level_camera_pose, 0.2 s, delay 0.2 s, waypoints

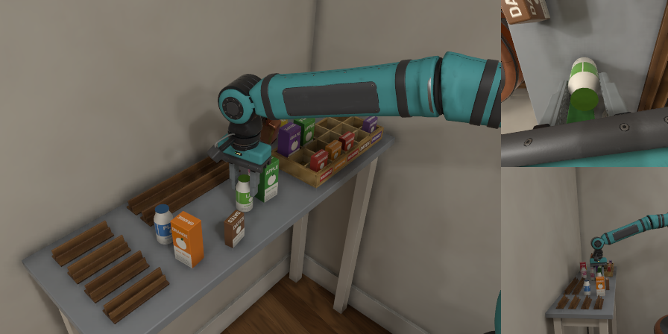R -12 623 794, 0 100 0, -86 0 51, 39. Camera 685, 0 58 81, 100 0 0
R497656448500600500414500551039

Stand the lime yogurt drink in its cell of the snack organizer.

R497633448500600500414500552036
